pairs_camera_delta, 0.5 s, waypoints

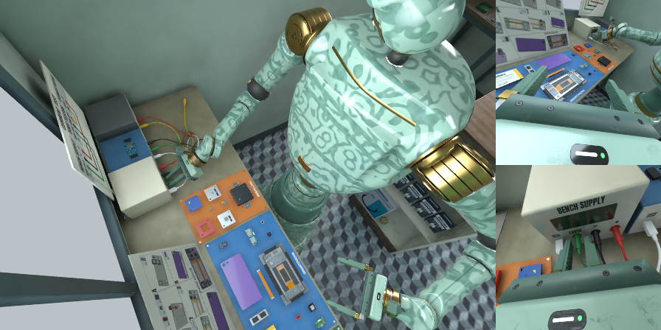R -289 56 971, -77 59 27, -49 -80 35, 22. L 253 333 733, -90 -23 37, 38 -83 40, 110. Base. Camera 961, 7 -44 -90

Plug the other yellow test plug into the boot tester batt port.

R: position x=+24 y=-42 z=-15 rotation rx=-0.7 ry=+4.7 rz=+9.6 | L: position x=-1 y=+0 z=+0 | base forward=+0 left=+0 turn_left=+0.0
